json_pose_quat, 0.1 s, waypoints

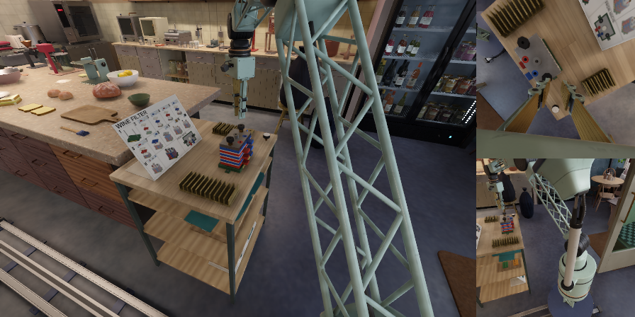R 920 -74 1068, -3 1 -100, 98 18 -3, 31. Base. Head -16 37. Camera 64 185 1465, 77 -23 -60, -28 -96 0
{"arm": {"position": [0.920, -0.074, 1.068], "rotation": [0.013, -0.641, -0.768, 0.007], "gripper": 0.031}, "base": [0.000, 0.000, 0.000], "head": [-0.286, 0.643]}

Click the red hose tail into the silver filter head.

{"arm": {"position": [0.977, -0.110, 1.039], "rotation": [0.000, -0.637, -0.771, -0.003]}, "head": [-0.284, 0.643]}
